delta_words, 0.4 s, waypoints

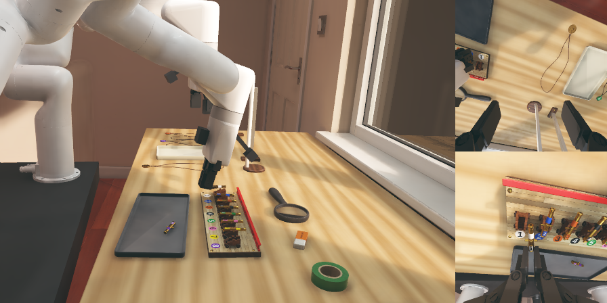R -32 325 903, -24 97 -8, 28 -1 -96, 8. L -64 181 1099, 0 100 0, -42 0 91, 89. Camera 392, 1 27 96, 100 -5 0

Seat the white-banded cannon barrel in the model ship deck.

R right 15 down 4 away 21 tipaway 1 cw 10 close 8 L right 0 tipaway 0
